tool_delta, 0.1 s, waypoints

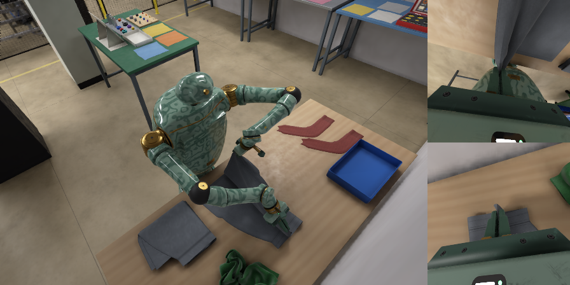R 261 1093 421, 48 76 -43, -73 7 -68, 4. L 70 965 761, -23 94 26, -74 0 -67, 4. Base. Camera 1975, -5 75 66, 100 6 0

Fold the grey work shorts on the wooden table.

R492507509514501512498 L507521531500499500498 B500500500
